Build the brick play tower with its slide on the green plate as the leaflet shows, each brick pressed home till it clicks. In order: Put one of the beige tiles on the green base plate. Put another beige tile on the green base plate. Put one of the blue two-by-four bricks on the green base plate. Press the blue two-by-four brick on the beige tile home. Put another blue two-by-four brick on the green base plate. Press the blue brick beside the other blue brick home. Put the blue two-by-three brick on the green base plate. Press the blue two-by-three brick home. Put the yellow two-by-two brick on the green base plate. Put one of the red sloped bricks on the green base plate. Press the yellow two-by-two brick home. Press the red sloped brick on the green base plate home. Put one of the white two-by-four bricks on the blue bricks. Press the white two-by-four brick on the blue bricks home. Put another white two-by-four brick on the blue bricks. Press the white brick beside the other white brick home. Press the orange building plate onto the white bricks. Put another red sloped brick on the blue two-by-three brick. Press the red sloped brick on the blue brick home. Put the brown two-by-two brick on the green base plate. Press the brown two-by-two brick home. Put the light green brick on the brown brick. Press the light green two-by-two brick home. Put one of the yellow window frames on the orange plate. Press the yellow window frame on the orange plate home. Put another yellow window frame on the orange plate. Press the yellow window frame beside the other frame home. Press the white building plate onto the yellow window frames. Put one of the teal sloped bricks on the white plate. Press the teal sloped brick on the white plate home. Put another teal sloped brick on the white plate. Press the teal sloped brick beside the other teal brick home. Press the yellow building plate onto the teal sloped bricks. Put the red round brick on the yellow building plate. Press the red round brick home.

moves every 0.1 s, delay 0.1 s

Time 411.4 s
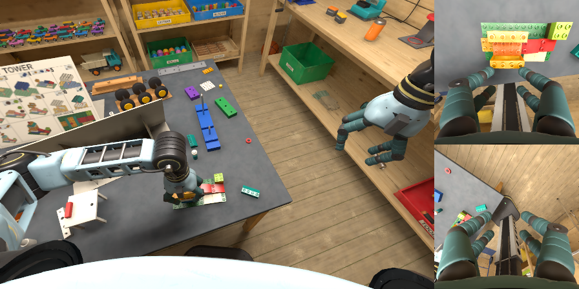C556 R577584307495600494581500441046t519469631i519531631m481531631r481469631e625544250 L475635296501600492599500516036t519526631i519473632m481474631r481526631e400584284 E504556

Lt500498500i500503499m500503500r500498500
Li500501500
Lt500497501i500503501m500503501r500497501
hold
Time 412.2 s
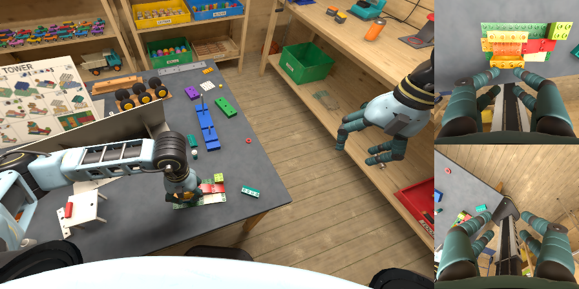C556 R577584307495600494581500441046t519469631i519531631m481531631r481469631e625544250 L475636296501600492599500516016t519516631i519483631m481483631r481517631e400584284 E504556

Lt500494500i500505500m500505500r500495500
Lt500495500i500505500m500505500r500495500
Lt500494500i500505500m500505500r500495500
Lt500494500i500505500m500505500r500495500
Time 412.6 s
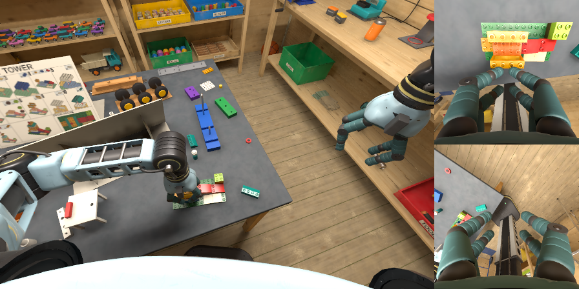C556 R577584307495600494581500441046t519469631i519531631m481531631r481469631e625544250 L475636296501600492599500516004t519509631i519489631m481489631r481511631e400584284 E504556

Li500505500m500505500r500495500
Li500505500m500505500r500495500
L499502499t500493497i500511496m500510496r500490496
L499506499t500495497i500507497m500506497r500494497
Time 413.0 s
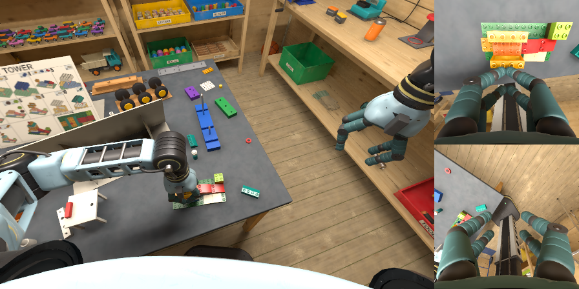C556 R577584307495600494581500441046t519469631i519531631m481531631r481469631e625544250 L475636296501600492599500516000t519505632i519492632m481493632r481507632e400584284 E504556

L499508499t500496498i500505498m500504498r500496498
L499509499t500496498i500506497m500505498r500495498
L500508499
L499509499
